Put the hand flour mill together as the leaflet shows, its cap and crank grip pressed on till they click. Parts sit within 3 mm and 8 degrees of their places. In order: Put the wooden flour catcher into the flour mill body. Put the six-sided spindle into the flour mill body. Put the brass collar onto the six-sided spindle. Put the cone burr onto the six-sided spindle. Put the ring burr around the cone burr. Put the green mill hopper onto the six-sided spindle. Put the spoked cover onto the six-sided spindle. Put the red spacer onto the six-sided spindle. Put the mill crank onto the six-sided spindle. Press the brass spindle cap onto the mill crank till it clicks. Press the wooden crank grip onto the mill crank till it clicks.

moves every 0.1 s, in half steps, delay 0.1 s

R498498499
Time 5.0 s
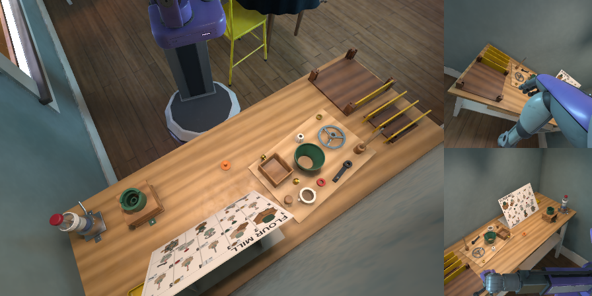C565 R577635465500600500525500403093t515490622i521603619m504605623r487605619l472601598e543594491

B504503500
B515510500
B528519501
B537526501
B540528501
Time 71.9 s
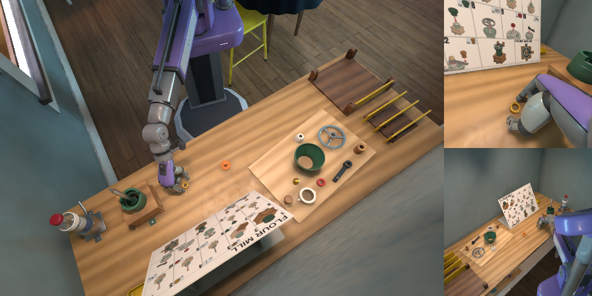C565 R444710305542591493473505404016t515522622i515570623m506536587r491532578l482532570e431661361

Rt500505500i500496500
R500498500t500505500i500498500
Rt500505500i500496500
Rt500505500i501495500
Rt500501500i500499500
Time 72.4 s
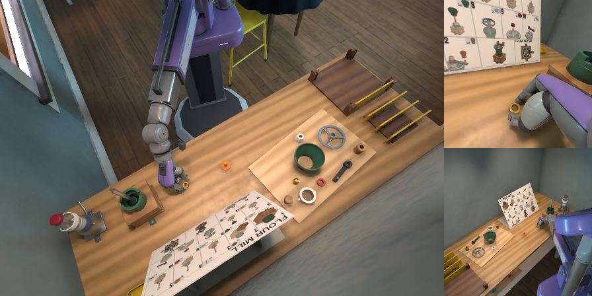C565 R444710305542591493473505404007t515529622i515565623m506536587r491532578l482532570e431660360

Rt501506498i501495499m500500499r500499499l501500500
Rt501512496i501490498m500499496r500499496l501500497
Rt502516494i503484496m500498496l502499496
Rm500498496r500499496
Rt502515495i503484496m500498496r500499496l502500496
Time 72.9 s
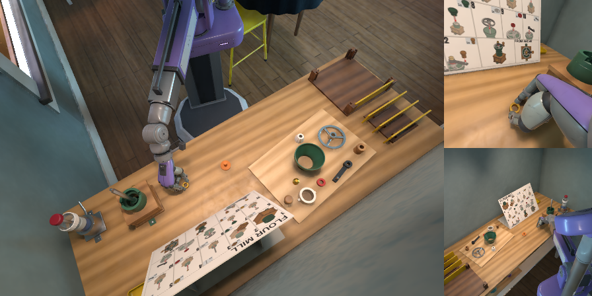C565 R444710305542591493473505404003t515531622i516563622m506535583r491531575l483531567e431660360

Rm500498496r500499496l501499496
Rm500499496r500499496
Rm500499496r500499496l501499496
Rt502516495i501485496m500499496r500499496l501500496
Rm500499496r500499496
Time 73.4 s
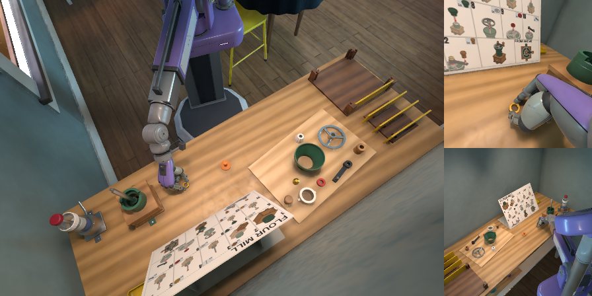C565 R444710305542591493473505404002t515531622i517562622m506533577r492529571l483530561e431660360

R498486501m501499496r500499496l500500498
R498470501m501500496r500500496l500501498
R498442507
R493418514
R483406529m500500498r500500497
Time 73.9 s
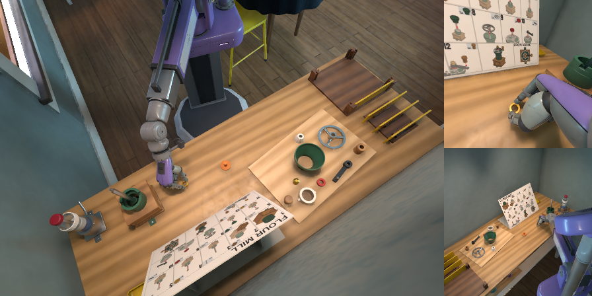C565 R443705305542591493473505404002t515530622i516562622m507532572r492529566l483531557e431656361

R472404545498500501500
R463404547
R459402540
R454400520498498499500t501515495i502486495r500500498
R451400501t501511497i502490496
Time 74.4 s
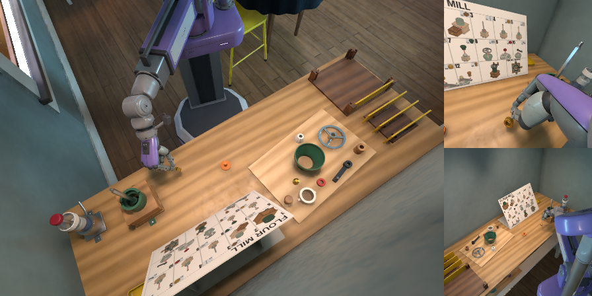C565 R436681314541591492472504404000t516541619i518552620m507532570r492529565l483531557e426636370

R450410484498500501500t499494503i500501500m499504517r499503513l499501514
R469444485t499497502
Rt499500502i499500500
Ri499501501
R500500500t500505500
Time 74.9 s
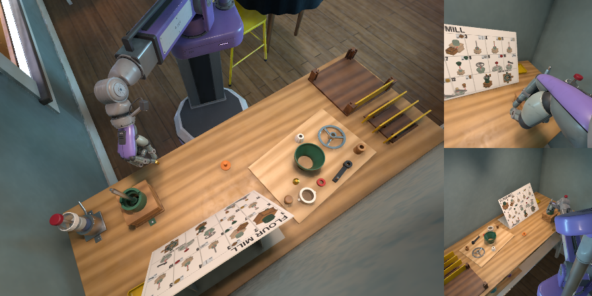C565 R428664313541591491473502404000t515539622i517553620m506536586r491532578l482532569e419623369

R500498500t500503499i500502500
Rt500507498i501497499m500499498r500499497l501500499
R501498502m500498496r500499496l501500497
Rm500498496l501499497
Rm500499497r500499497l501500497
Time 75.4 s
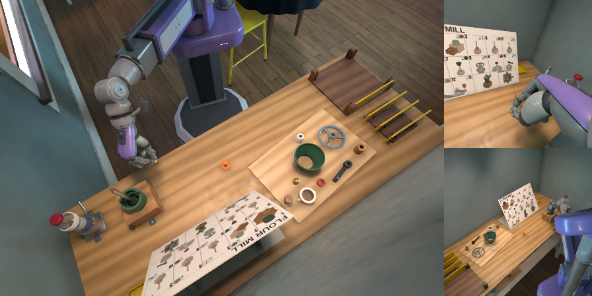C565 R428664313541591490473502404000t516541622i518553620m506536585r491531576l482532567e419623369

R497502503501496502500t499501499i499501501l501500499
R495506505500490506500t499490500i498511502m500499500r500500501l500501502
R494514508501482512500t499482500i497519503m500500502r500501503
R492520510502476516500t499482500i498518502
R491524513501472520500t500488500m500501502l500501502
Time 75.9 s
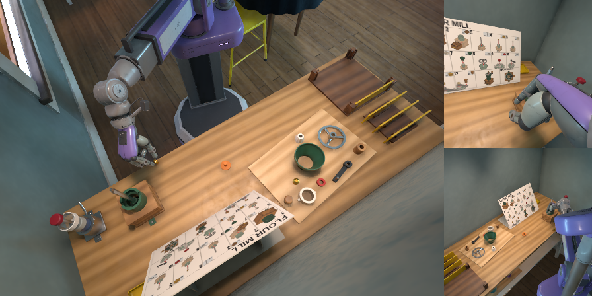C565 R427667314535593495483501401011t515527622i515569623m506536585r491531577l482532568e418624368

R489526513500470523500i500505500l500500502
R488526516500468523500l500500502
R488526516500468523500
R490526515499468521500
R490528515497468521500l500500501
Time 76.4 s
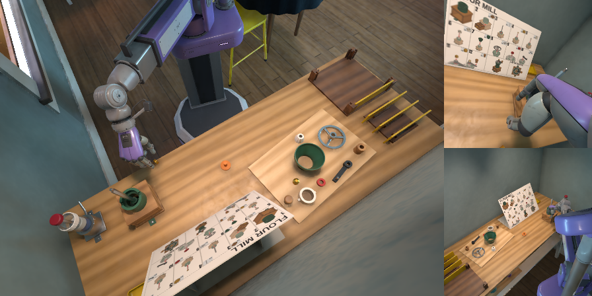C565 R424673317519598502507500400019t515521622i515574623m506536586r491532578l482532570e416627368

R490528517495468522500
R490528517495468522500
R490526517493468522500
R490528517493468520500
R489528520491468521500
